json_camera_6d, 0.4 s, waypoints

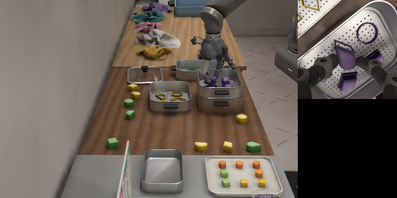R 261 -94 1934, 6 83 56, 66 -45 60, 29, tips 0 -27 176, 30 114 166, 0 25 178, -30 113 167. Base. Camera 788, -2 -92 -39
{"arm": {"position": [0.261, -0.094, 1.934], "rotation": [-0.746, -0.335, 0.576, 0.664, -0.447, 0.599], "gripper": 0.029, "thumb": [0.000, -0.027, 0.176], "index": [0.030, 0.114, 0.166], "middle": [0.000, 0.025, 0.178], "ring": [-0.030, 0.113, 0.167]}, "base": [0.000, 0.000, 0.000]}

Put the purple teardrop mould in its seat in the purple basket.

{"arm": {"position": [0.261, -0.082, 1.939], "rotation": [-0.747, -0.335, 0.575, 0.663, -0.447, 0.601], "gripper": 0.014, "thumb": [0.000, -0.024, 0.175], "index": [0.030, 0.116, 0.164], "middle": [0.000, 0.021, 0.177], "ring": [-0.030, 0.116, 0.165]}, "base": [0.000, 0.000, 0.000]}
